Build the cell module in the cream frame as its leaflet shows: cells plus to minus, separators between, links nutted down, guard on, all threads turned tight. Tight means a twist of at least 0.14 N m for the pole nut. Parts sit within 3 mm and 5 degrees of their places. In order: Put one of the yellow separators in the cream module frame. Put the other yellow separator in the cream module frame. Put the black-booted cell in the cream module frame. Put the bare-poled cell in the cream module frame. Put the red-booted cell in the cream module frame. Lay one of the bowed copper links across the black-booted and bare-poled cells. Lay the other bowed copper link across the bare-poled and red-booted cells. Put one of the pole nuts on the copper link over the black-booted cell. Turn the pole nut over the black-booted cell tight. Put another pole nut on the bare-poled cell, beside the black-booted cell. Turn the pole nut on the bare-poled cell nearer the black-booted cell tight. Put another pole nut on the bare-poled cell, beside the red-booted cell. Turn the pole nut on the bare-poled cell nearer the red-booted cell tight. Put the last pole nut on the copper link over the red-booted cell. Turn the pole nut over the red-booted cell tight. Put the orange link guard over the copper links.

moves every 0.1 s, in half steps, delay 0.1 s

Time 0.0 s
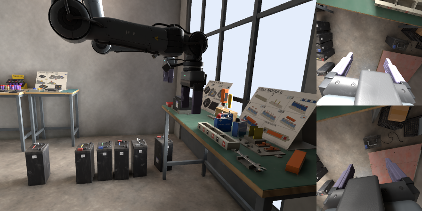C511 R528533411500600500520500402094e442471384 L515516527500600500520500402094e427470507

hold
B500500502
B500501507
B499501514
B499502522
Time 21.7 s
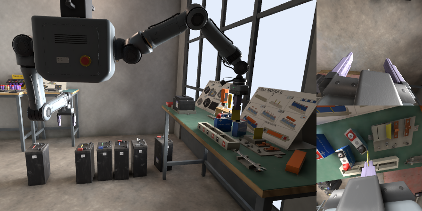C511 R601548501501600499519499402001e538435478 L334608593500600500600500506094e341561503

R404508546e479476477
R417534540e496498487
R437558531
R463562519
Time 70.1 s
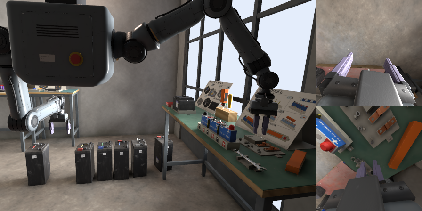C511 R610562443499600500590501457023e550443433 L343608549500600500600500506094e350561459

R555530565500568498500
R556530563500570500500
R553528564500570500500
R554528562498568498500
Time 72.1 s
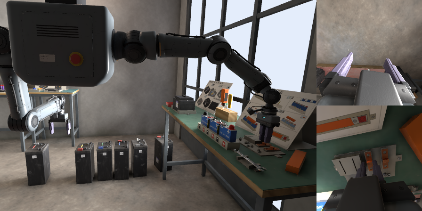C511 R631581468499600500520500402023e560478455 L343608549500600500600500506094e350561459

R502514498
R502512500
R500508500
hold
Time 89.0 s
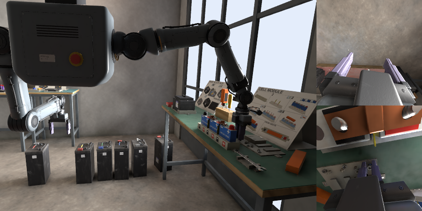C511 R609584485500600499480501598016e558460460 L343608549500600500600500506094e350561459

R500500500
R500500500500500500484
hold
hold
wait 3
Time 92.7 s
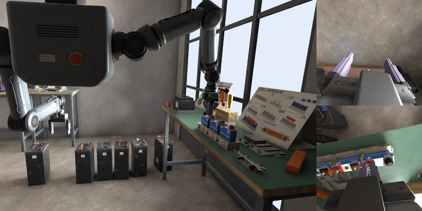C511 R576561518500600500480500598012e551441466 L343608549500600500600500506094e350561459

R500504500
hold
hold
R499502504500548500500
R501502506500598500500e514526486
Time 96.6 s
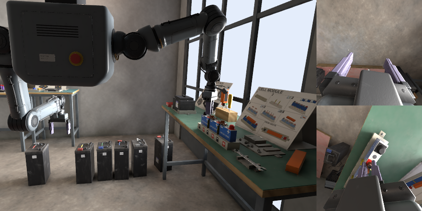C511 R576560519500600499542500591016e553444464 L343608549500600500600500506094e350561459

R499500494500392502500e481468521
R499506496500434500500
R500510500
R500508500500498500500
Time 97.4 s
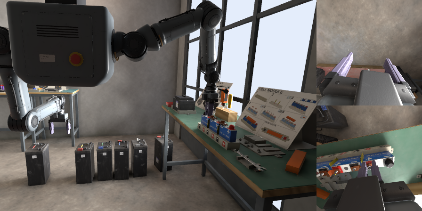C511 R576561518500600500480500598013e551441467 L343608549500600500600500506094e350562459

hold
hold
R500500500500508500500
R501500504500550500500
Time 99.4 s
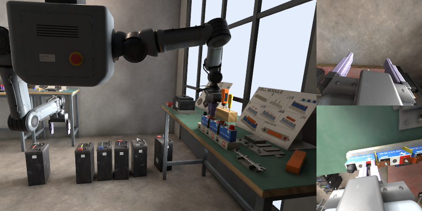C511 R580562519500600499520500402012e559461456 L344608549500600500600500506094e350561459

hold
R500502500500500500510
R500502500500500500504
R500500500
R500494500
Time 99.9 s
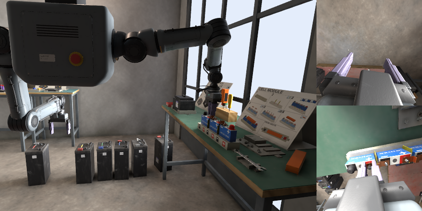C511 R580562519500600500519500402021e559461456 L343608549500600500600500506094e350561459

R500488500500490500500
R499490504500450500500
R497496506500406500500e495480509
R495500505500388500500
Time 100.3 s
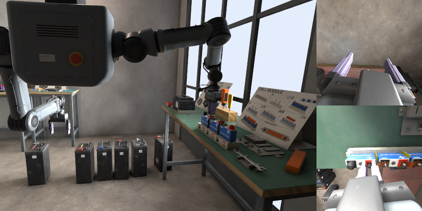C511 R580560520500600499555500416016e558458457 L343608549500600500600500506094e350561459

R493500505500384500500
R493500505502384500500
R493500503500384500500
R494500501500384500500
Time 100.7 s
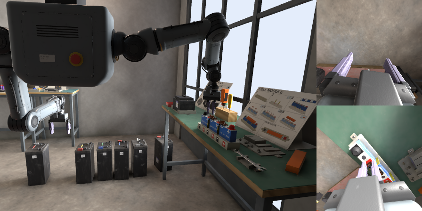C511 R578560520500600500600500490016e557454459 L343608549500600500600500506094e350562459

R494500499500384502500
R492500497500384502500
R493500495500384500500
R495500493500384500500
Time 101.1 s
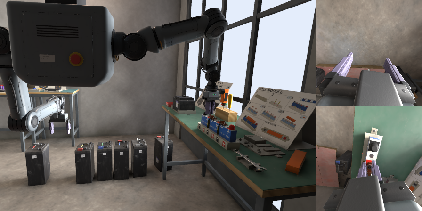C511 R577560520500600500570500572016e555448462 L343608549500600500600500506094e350562459

R497500493500384500500e483462520
R499500494500384500500
R499500494500392500500
R501506496500434500500
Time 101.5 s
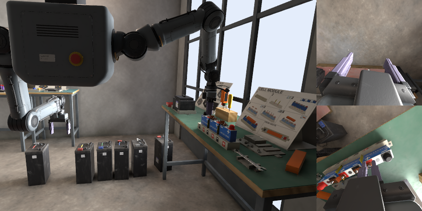C511 R576560519500600499490501599016e551441466 L343608549500600500600500506094e350561459

R500510498500478500500
R500508500
R500502500502500500484
hold
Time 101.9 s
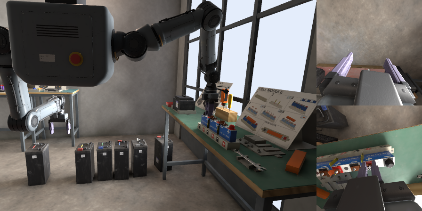C511 R576562518500600500480500598016e551441467 L343608549500600500600500506094e350561459

hold
hold
hold
hold
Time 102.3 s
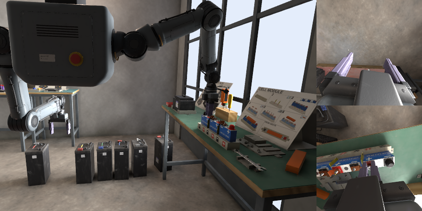C511 R576562518500600500480500598012e551441466 L343608549500600500600500506094e350561459

R500500502500508500500
R499500504500550500500
R501500506500594500500
R503500507500612500500
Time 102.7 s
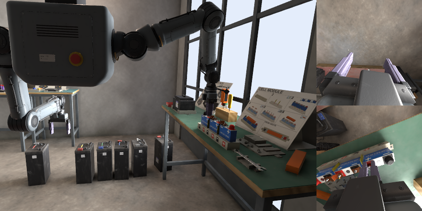C511 R576562519500600500518500598012e553445464 L343608549500600500600500506094e350561459

R503502507500616500500e514530486
R505502507500616500500
R505502505500616500500
R508502503500616500500
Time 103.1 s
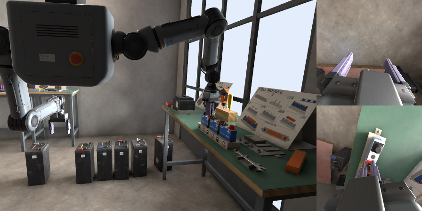C511 R577562520500600500588500548012e556452461 L343608549500600500600500506094e350561459

R508502503500616500500
R508502501500616500500
R506502499500616498500
R507502497500616498500
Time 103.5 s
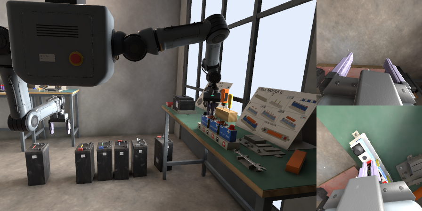C511 R579562520500600499592500461012e558458458 L343608549500600500600500506094e350561459

R505502497500616500500
R505502495500616500500
R503502494500608500500
R503502496500566500500
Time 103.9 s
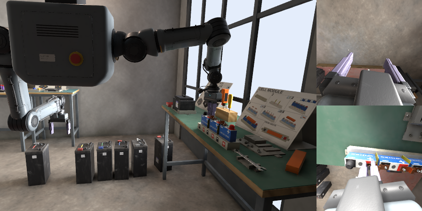C511 R580562519500600500530500404012e559460456 L343608549500600500600500506094e350561459

R500502498500522500500
R500502500
R500502500500500498500
hold
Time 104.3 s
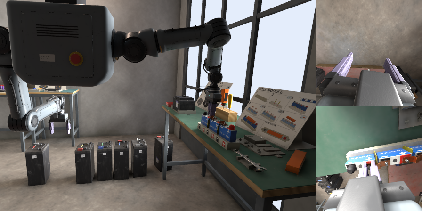C511 R580562519500600500519500402012e559461456 L343608549500600500600500506094e350561459

hold
R500502500500498500510
R500502500500498500504
R500500500500500500500
R500494500
R500488502500492500500
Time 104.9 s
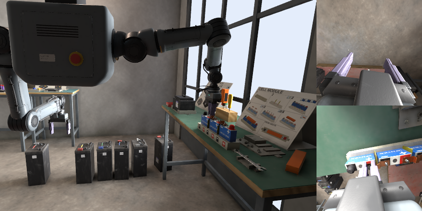C511 R580562519500600500520500402014e559460456 L343608549500600500600500506094e350561459

R499490504500450500500
R497496506500406500500
R495500505500386500500e495480509
R495500505500384500500
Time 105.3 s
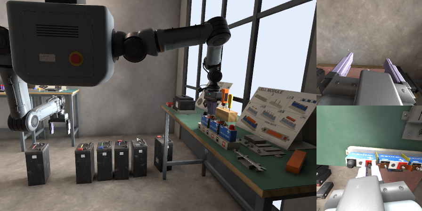C511 R579560520500600500563500423016e558458457 L343608549500600500600500506094e350561459

R493500503500384500500
R493500503500384500500
R492500501500384500500
R492500499500384500500
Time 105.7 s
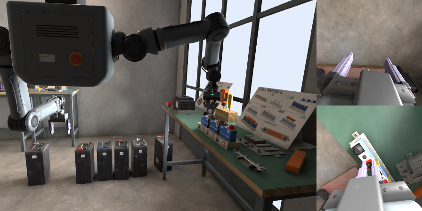C511 R578560521500600500600500502016e557453459 L343608549500600500600500506094e350561459

R494498497500384502500
R495500495500384502500e486464516
R497500493500384500500
R497500493500384500500
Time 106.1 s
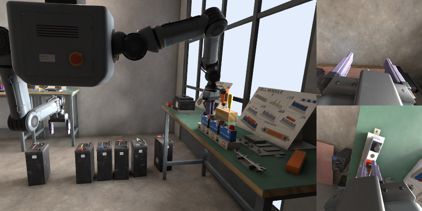C511 R577560520500600500561500579016e554446463 L343608549500600500600500506094e350561459

R497500493500384500500
R499500494500392500500
R501506496500434500500
R500512500
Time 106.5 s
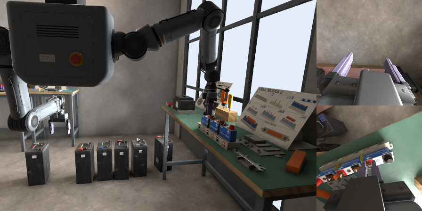C511 R576560518500600499484501599016e551441467 L343608549500600500600500506094e350561459

R500508500502498500500
R500502500502500500484
R500500500500500500500
hold
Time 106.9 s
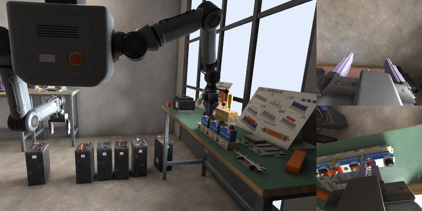C511 R576562518500600500480500598016e551442466 L343608549500600500600500506094e350561459

hold
hold
hold
R500500500500508500500
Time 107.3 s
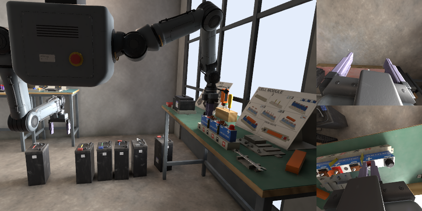C511 R576562518500600500480500598012e551442466 L343608549500600500600500506094e350561459

R500500502500550500500
R501500506500594500500e512522486
R503500507500612500500
R503500507500616500500
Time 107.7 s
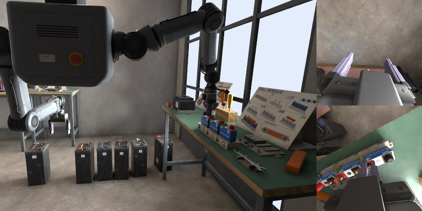C511 R576562519500600500528500596012e554446464 L343608549500600500600500506094e350562459

R505500507500616500500
R507500505500616500500
R507500505500616500500
R508500503500616498500
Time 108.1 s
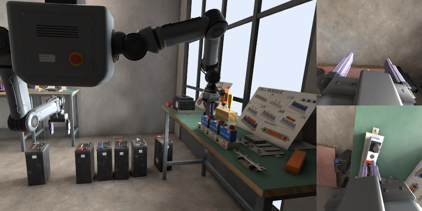C511 R577562520500600500593500537012e557454460 L343608549500600500600500506094e350561459

R508500501500616498500
R508500499500616500500
R507500497500616500500
R507500497500616500500
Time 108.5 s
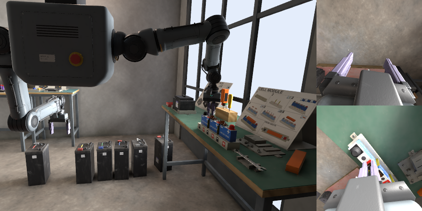C511 R579562520500600500587500451012e558459457 L343608549500600500600500506094e350561459

R505500495500616500500
R503500494500608500500
R501500496500566500500
R500500498500522500500
